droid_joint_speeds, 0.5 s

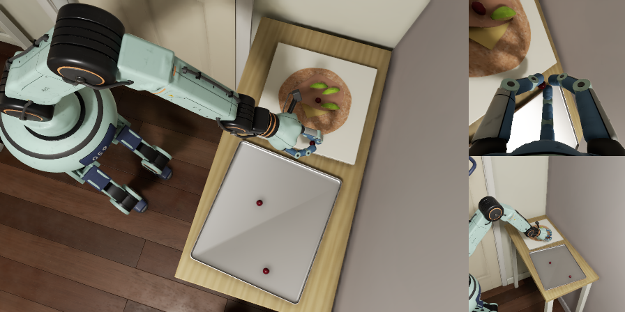R joints -28 28 109 2 -16 54, 566 320 85, 68 40 -62, 70 -60 39, 11, tips 0 -14 147, 10 6 145, -12 9 147. Torso joints 253. Base. Camera 567 -29 1036, -15 20 -97, 82 58 0

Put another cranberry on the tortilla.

[-0.31, 0.11, -0.07, 0.16, 0.04, -0.17, 1.00, 0.000, 0.000, 0.000, 0.000, 0.000, 0.000, 0.000, 0.000, 0.000, 0.000, 0.000, 0.000, 0.000]
